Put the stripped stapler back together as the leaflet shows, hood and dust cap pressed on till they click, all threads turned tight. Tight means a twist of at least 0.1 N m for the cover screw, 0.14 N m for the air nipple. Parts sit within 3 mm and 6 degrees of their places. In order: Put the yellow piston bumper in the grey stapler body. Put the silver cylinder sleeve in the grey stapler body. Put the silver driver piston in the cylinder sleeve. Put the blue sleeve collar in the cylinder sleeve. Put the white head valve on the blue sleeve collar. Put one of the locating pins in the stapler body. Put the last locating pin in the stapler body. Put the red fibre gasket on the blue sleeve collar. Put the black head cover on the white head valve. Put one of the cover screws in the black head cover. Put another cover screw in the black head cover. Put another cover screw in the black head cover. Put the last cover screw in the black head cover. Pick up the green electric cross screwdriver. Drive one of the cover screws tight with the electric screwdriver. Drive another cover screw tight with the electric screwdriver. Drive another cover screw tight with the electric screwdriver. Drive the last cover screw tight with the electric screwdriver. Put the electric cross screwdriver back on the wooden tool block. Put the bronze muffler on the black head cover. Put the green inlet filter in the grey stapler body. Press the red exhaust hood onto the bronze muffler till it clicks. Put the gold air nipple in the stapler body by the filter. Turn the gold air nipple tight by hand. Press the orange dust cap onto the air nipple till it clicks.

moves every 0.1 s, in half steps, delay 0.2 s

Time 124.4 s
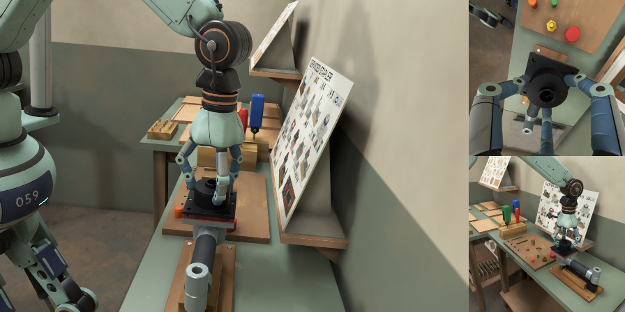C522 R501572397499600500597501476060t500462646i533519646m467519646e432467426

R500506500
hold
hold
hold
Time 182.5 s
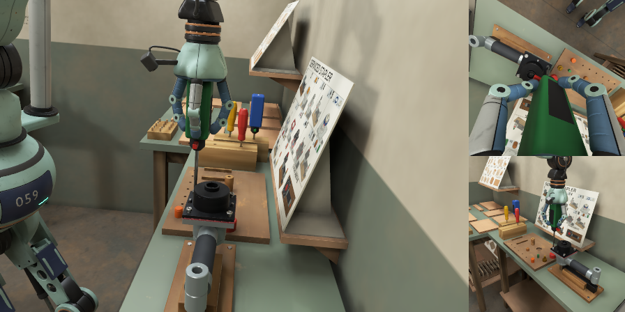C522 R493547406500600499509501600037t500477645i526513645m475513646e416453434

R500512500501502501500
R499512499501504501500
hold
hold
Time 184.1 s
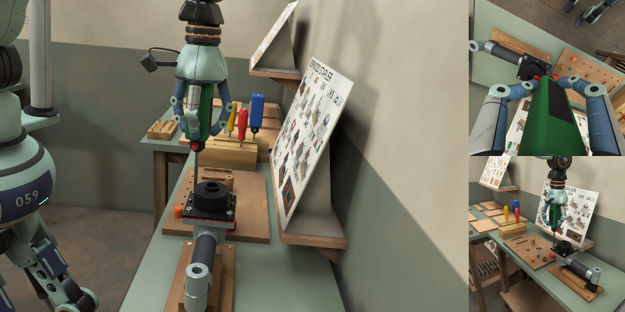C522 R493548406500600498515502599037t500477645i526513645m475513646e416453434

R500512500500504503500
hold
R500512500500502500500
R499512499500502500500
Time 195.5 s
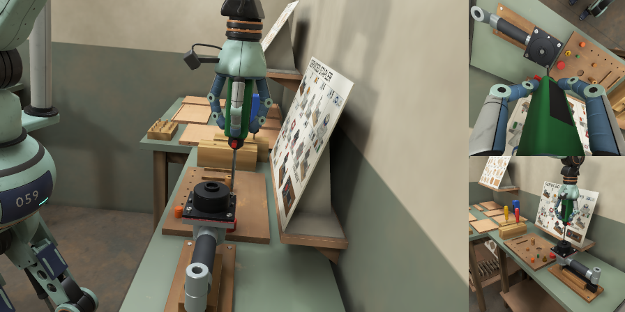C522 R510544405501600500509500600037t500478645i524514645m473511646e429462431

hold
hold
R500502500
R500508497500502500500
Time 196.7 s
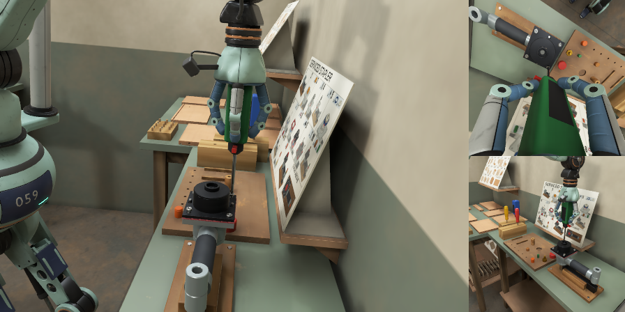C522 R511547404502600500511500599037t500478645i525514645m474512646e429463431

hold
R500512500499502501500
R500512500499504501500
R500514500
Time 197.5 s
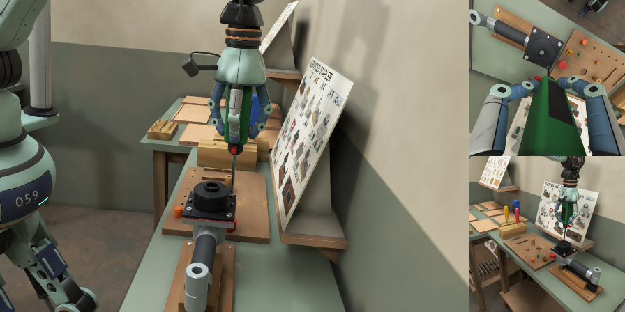C522 R511547404502600500515500599037t500478645i525513645m474513646e429463431

hold
R500512500500502503500
R500514500
R500514500500502500500
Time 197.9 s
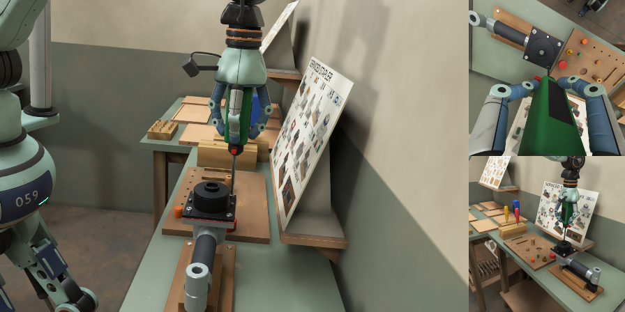C522 R511547404502600500516500599037t500478645i525513645m474513646e429463430

R499512501500504500500
R500514500t499520490i465483477m540486474
R500514500500502503500
hold
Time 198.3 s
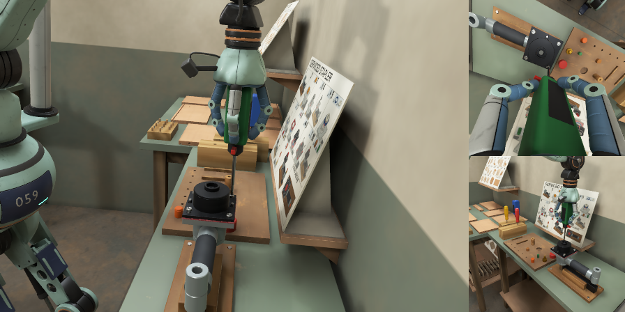C522 R511547404502600500518500598037t500478645i525513645m474513646e429463431

R500512500500502503500m540487475
R500514500
R500514500500502503500
hold
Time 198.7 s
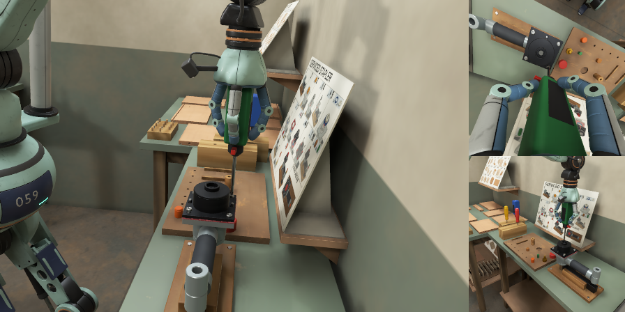C522 R511548404502600500519500598037t500478645i525513645m474513646e429463430

R500512500500502500500
hold
R499514501500502503500t499519491i464483477m540486474
R500514500500504503500
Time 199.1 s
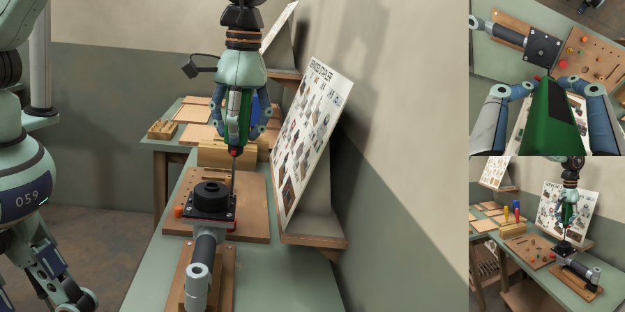C522 R511548404502600500521500598037t500478645i526513645m475514646e429463430

Rt499519491m539486475
hold
R500514500500502503500
hold
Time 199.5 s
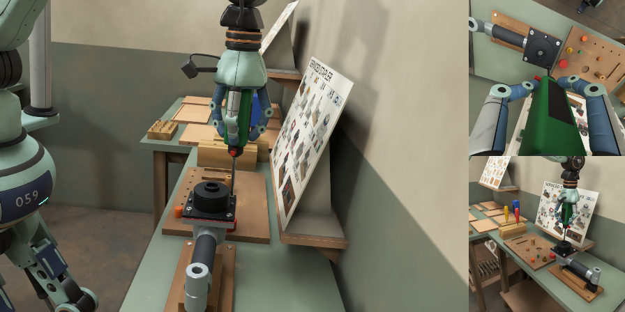C522 R511548404502600500522500597037t500478645i526513645m475514645e429463430

R499512501500502503500
R499514501t499519491i464484477m540485473
R501498499500500500500
Rt499519491i462486477m538483474
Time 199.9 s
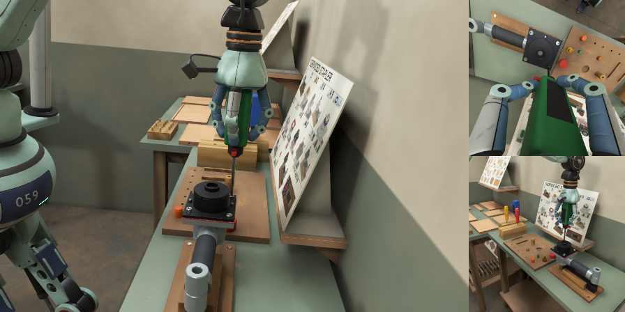C522 R511548404502600500523500597037t500478645i527511645m476515645e430464430

R500500500
Ri459489477m535479474
hold
hold
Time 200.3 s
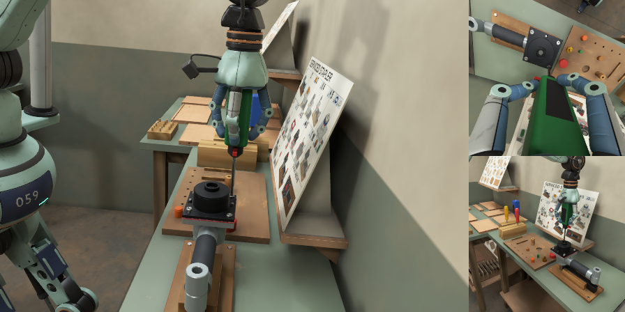C522 R511548404502600500523500597037t500478645i529510645m478517645e430463430

R500498500500492500500i459490477m535479474
R500498500500484500500
R500496500500482500500
R500494500500482500500
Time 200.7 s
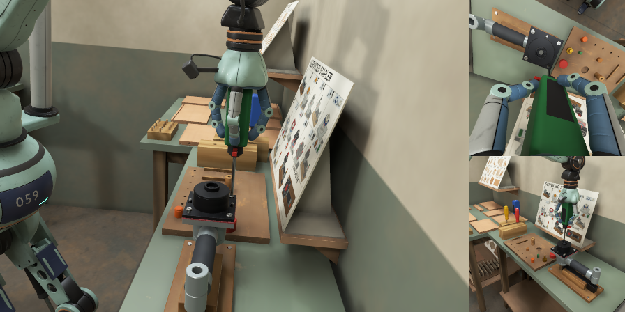C522 R511548404502600500518500598037t500478645i528511645m477515645e430463430

R500492500500482500500i459489476m536480474
R500494500500484500500
R500496500500486500500
R499496501500488500500m536482476
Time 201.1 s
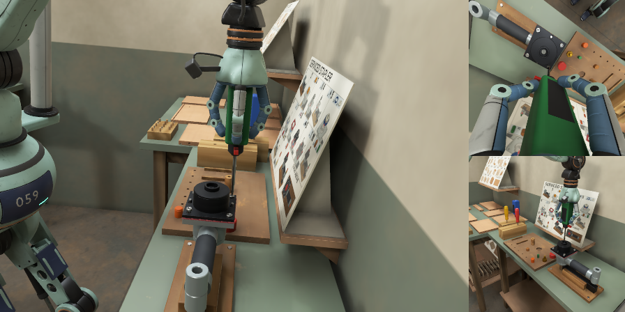C522 R511547404501600500505500600037t500478645i527513645m476514645e430463430

R499492501500492500500
R499486499
R496468496500502500500
R490448493500504500500
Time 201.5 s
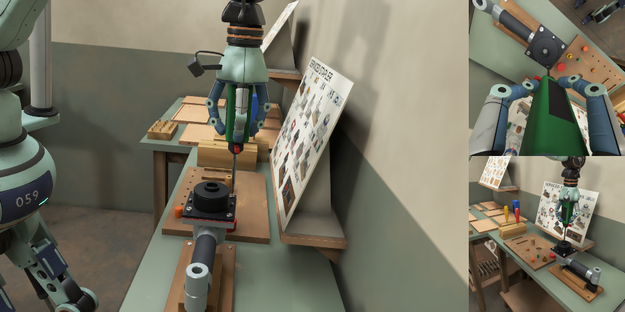C522 R511546404501600500497500600037t500478645i526513645m475513645e429463430

R475436480500506500500
R459436464500506500500
R446458454500506500500
R441482449499506501500
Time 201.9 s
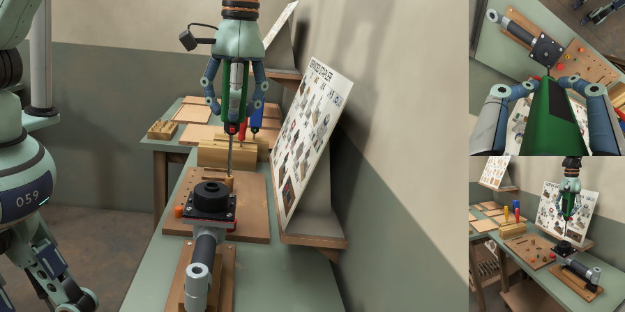C522 R507535401502600500500500600037t500478645i526513645m475513645e426460430

R444510452499506501500
R451534459500506500500
R468552473500504500500
R485556487499504501500
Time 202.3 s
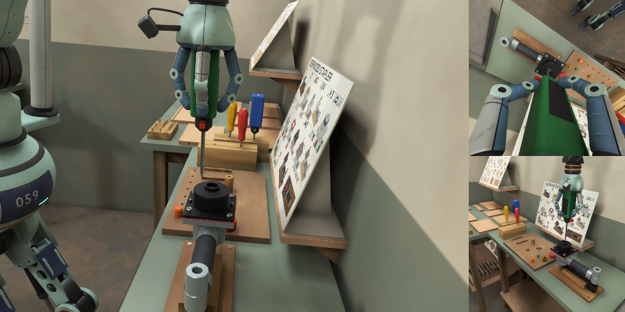C522 R495534390502600500505500600037t500478645i526513645m475513645e417455429

R496540496
R499520499
hold
hold
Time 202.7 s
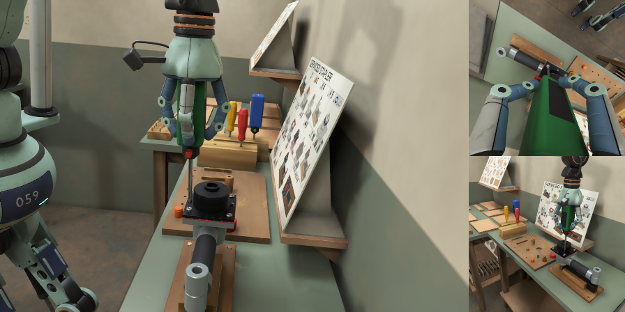C522 R492544387501600499507501600037t500478645i526513645m475513645e417455427

R500498500
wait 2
R500502500
R500508500500502500500
R500512500
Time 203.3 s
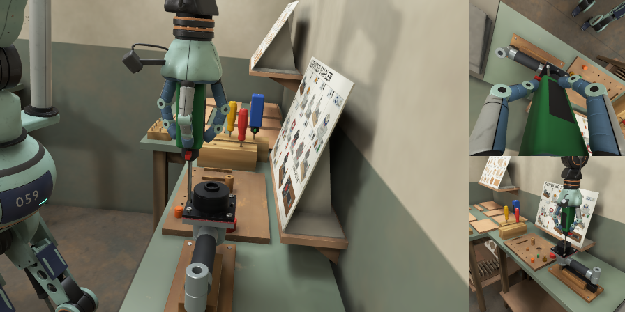C522 R491544387501600499507501600037t500478645i526513645m475513645e417455427

R500512500500502500500
R499512501
R499512501500502500500t500518491m537483475
R500514500
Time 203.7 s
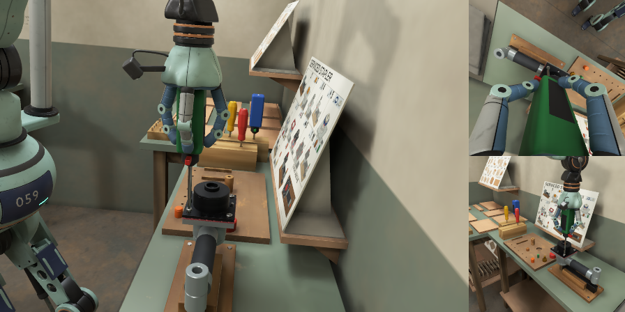C522 R492547387501600499509501600037t500478645i526513645m475513645e418456427

R500514500501502501500t500518492i460488476m537483477
hold
R500512500501502501500
R500512500500504500500
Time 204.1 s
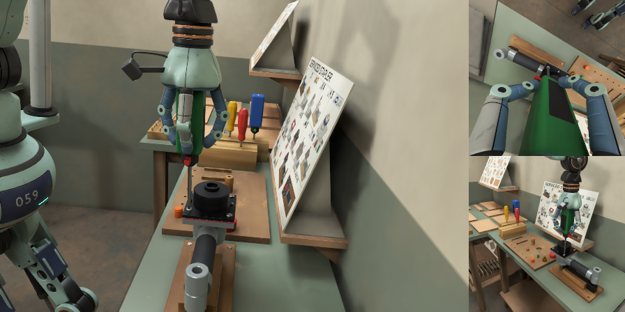C522 R491547387502600499510501600037t500478645i526513645m475513645e418456427

R500514500
R500512500501502501500m537483476
R500512500501502501500
hold
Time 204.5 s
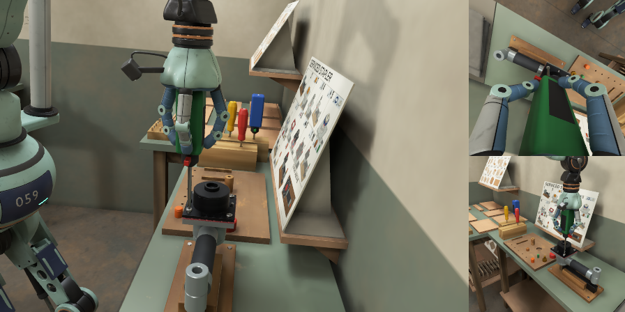C522 R491547387502600499512501599037t500478645i526514645m475513645e418456427

R501512501500502500500
hold
R500514500501502501500
R500512500501504501500
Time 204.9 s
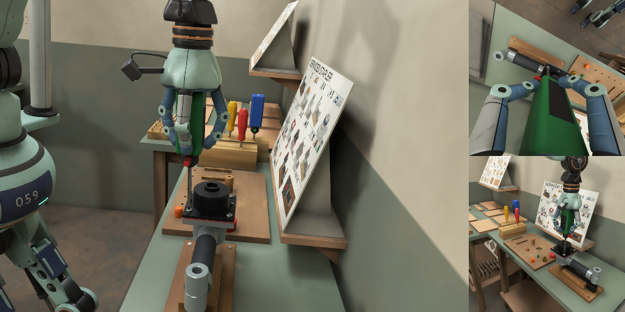C522 R491547387502600499513501599037t500478645i526513645m475513645e418456427

hold
R500512500500502500500
R500512500
R500512500500502500500
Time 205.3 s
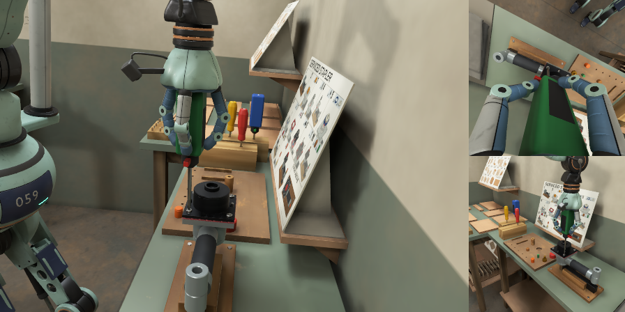C522 R491548387501600499515500599037t500478645i526513645m475513645e418456426

hold
R501514501500502500500
hold
R500512500501502501500
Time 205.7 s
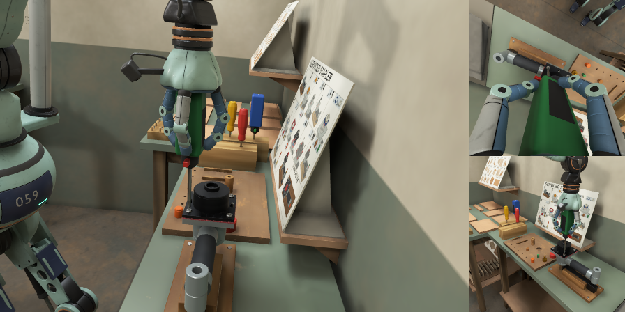C522 R491548387502600499516501599037t500478645i526514645m475513645e418456427

R500512500501504501500
hold
R500512500500502500500
Rt500517492i459488475m537484477
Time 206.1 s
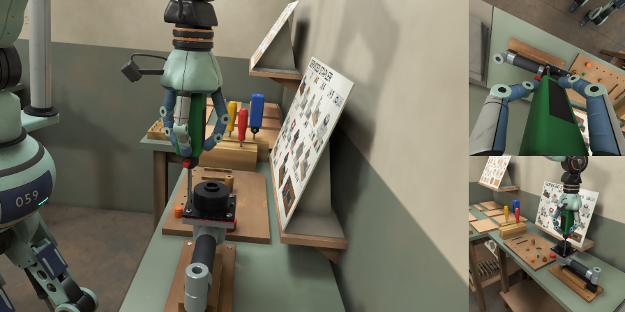C522 R491548387501600499518501598037t500478645i526513645m475513645e418456426

R500512500500502500500
hold
R500514500501502501500i460489476m537483476
R500498500500500500500m537479474
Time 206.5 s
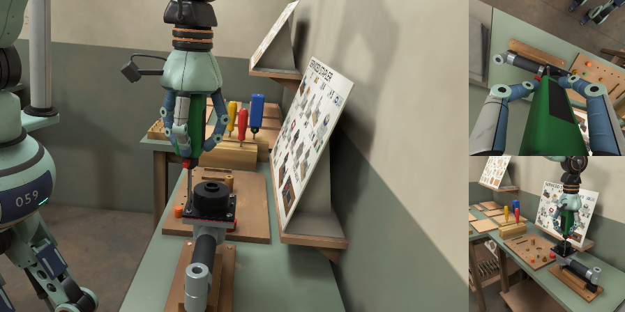C522 R491548387502600499519501598037t500478645i526513645m475513645e418456427

R499498499i457494476m535476474
hold
Ri456495475m535475473
hold
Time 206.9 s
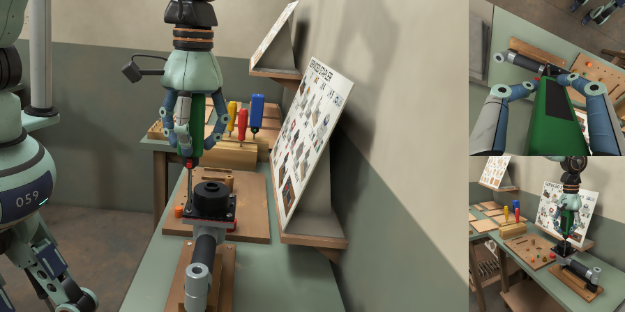C522 R492548387502600499517501598037t500478645i529510645m478517645e418456427

R500500500501502501500
R500498500501490501500i455496475m534474473
R499498499500480500500
R499496499500476500500t501517492m534475474
R500494500500474500500t501517492m533477476
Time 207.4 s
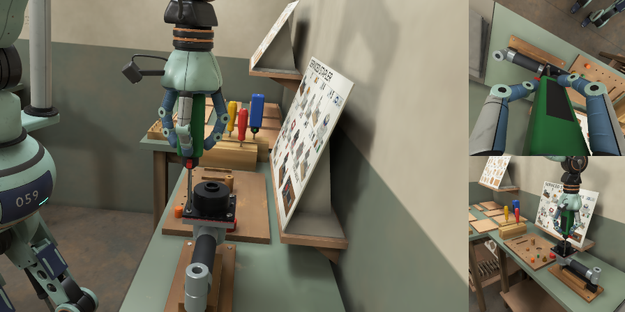C522 R492548387502600499511501599037t500478645i527511645m477515645e418456427

R500492500500474500500
R500492500500476500500t501517492m537480475
R501490501500480500500i460490475m539482474
R501488501500484500500i462488475m539485476
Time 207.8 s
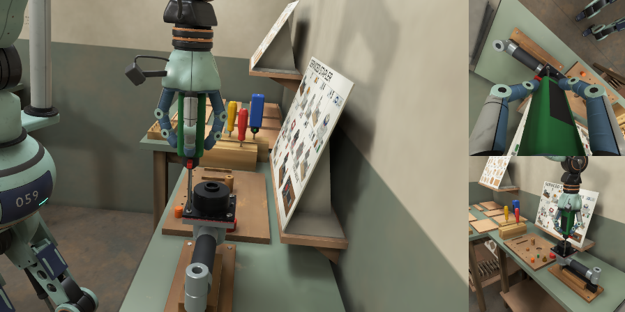C522 R491548387502600499490501599037t500478645i523516645m472510646e418456427

R500492500
R499486501
R499460507501502499500i463486475m541487476
R500436520501504499500
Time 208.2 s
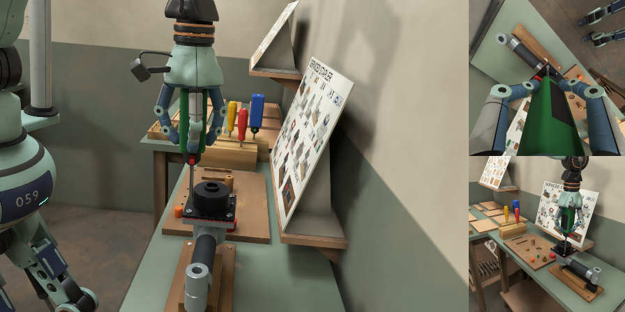C522 R492546387501600499480501598037t500478645i521517645m471509646e418456427

R501428544500506500500i464485476m541488476
R503432568499506501500
R504450586499506501500
R504470595501504501500i464484475
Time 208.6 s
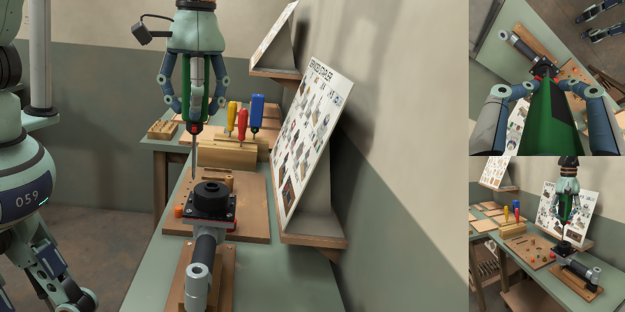C522 R492533394502600499483501599037t500478645i522517645m471510646e414453430

R505484599501504501500m542489475
R505494605501506501500
R504502603501506499500
R504506603501506499500i464483475m542489475
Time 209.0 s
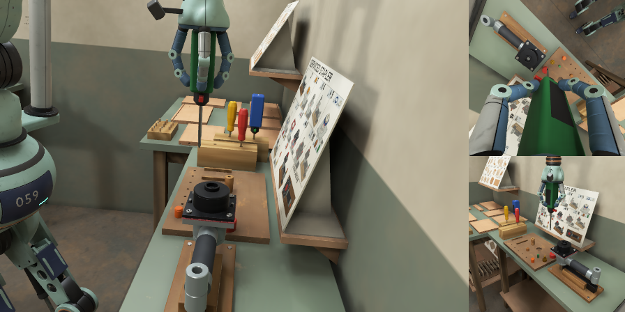C522 R493527415501600499487501599037t500478645i522516645m472511646e410449438

R505512602501506501500
R507516600501506501500
R505518602i464483475m542490475
R504520600503504500500
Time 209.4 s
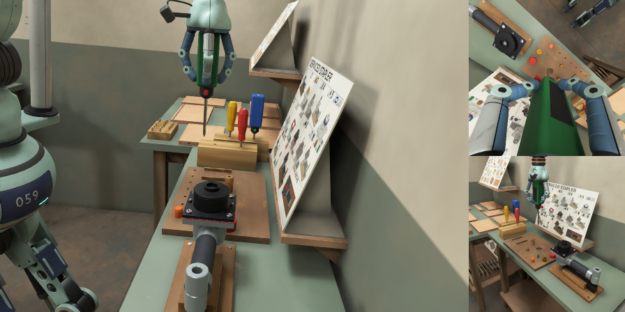C522 R494529439501600499492502600037t500478645i523515645m472511646e408448444

R505524599503506500500
R505526599501506501500t499516492i464483475m542490475
R505526599500506500500
R507528598501506499500
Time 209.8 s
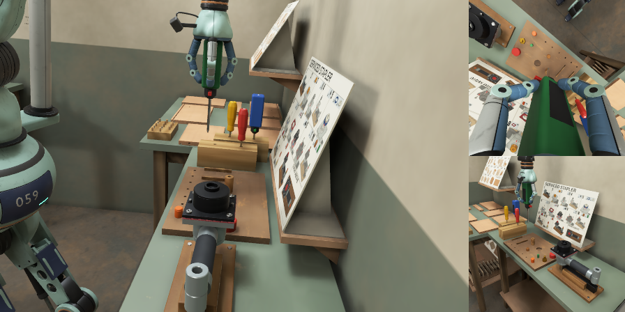C522 R495534461501600499496501600037t500478645i523515645m472512646e411449449

R505530596503506500500t499516492i464483476m542490475
R504532595503506500500
R505534596501506499500
R505534596500504500500
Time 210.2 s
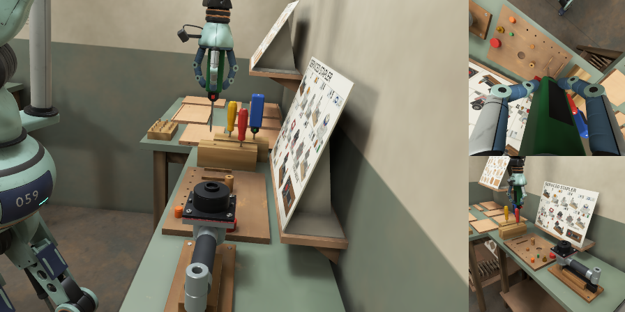C522 R497541483500600499501501600037t500478645i524513645m473513646e417452457

R505536593501504501500t499516492i463485476m542488474
R504540595503506500500
R504544595501506499500
R505542588501506499500
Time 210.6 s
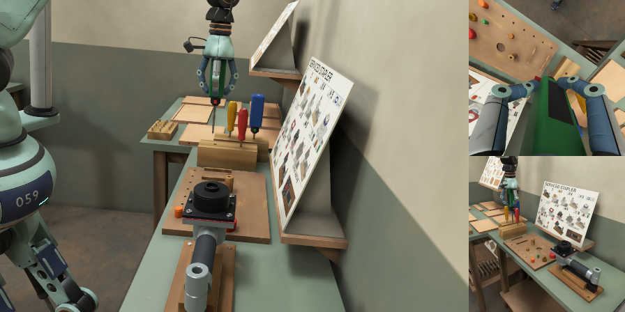C522 R498550505500600499505501600037t500478645i525513645m474514646e423458466

R505540571
R504536550503502500500
R501524524
R500514506
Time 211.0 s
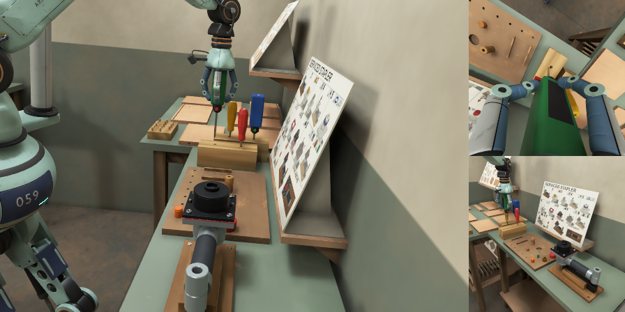C522 R499559522500600499508501600037t500478645i525513645m474514646e429466477

R499506499500500500500
Rt499515493m541487474
hold
hold
